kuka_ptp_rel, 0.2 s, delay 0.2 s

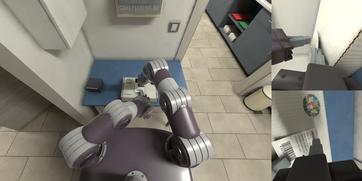R joints -18 70 10 77 32 -9 -104, 608 -36 100, 52 8 -85, 85 -5 52, 0. L joints -48 85 33 52 60 -73 -99, 520 -49 78, 97 16 -20, -20 -4 -98, 0. Torso joints 833. Base. Head 0 58. Camera 13 -1 915, 53 0 -85, 0 -100 0

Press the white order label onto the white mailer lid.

R: PTP_REL {A1 0.21, A2 0.02, A3 1.71, A4 -1.83, A5 -3.55, A6 -0.65, A7 3.45}
L: GRIP(0.2)
